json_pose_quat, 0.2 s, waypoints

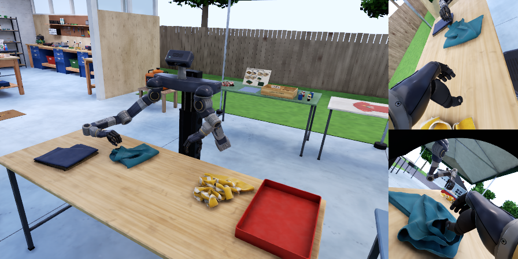R 449 -240 890, -16 69 -71, -15 69 71, 32, tips 15 24 124, 21 71 126, 4 71 125, -12 71 122, -27 74 109. L 330 289 936, 0 1 -100, -46 89 1, 57, tips 15 -11 124, 21 -83 126, 4 -83 125, -12 -84 122, -28 -85 109. Base. Camera 1528 967 1627, -81 -46 -37, -51 86 4
{"right": {"position": [0.449, -0.240, 0.890], "rotation": [0.043, 0.102, -0.918, -0.381], "gripper": 0.032, "thumb": [0.015, 0.024, 0.124], "index": [0.021, 0.071, 0.126], "middle": [0.004, 0.071, 0.125], "ring": [-0.012, 0.071, 0.122], "little": [-0.027, 0.074, 0.109]}, "left": {"position": [0.330, 0.289, 0.936], "rotation": [0.000, -0.238, 0.971, 0.003], "gripper": 0.057, "thumb": [0.015, -0.011, 0.124], "index": [0.021, -0.083, 0.126], "middle": [0.004, -0.083, 0.125], "ring": [-0.012, -0.084, 0.122], "little": [-0.028, -0.085, 0.109]}, "base": [0.000, 0.000, 0.000]}

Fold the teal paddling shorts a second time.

{"right": {"position": [0.447, -0.234, 0.884], "gripper": 0.033, "thumb": [0.015, 0.022, 0.124], "ring": [-0.013, 0.071, 0.122]}, "left": {"rotation": [0.000, -0.238, 0.971, 0.002], "index": [0.021, -0.082, 0.126], "little": [-0.028, -0.086, 0.109]}}
